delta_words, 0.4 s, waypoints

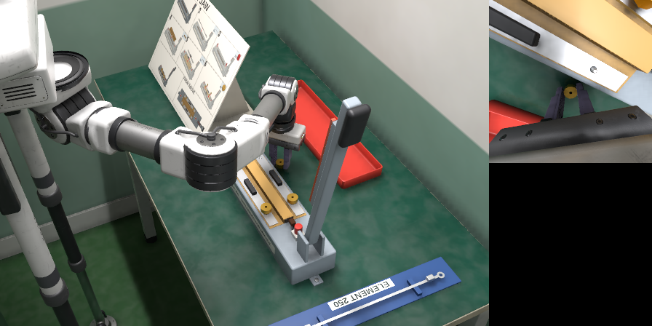R 57 1030 1093, 0 100 0, -91 0 42, 24. Base. Camera 1055, -2 69 73, 100 3 0

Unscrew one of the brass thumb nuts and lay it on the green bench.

R down 6 cw 2 close 5
